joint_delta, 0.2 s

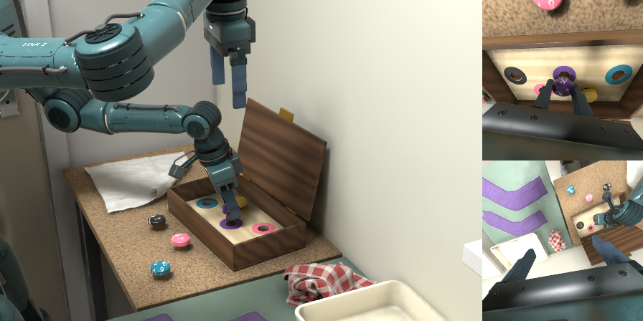R joints 101 51 -83 98 -81 104 -132, 464 -255 387, 0 0 -100, 0 100 0, 110. L joints 35 -15 -37 59 2 -83 36, 518 -56 50, 25 -2 -97, 6 100 -1, 36. Torso joints 484. Base. Camera 122 -1456 841, 26 87 -43, 95 -30 -3

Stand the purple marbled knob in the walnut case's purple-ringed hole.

L499501500498500503499488
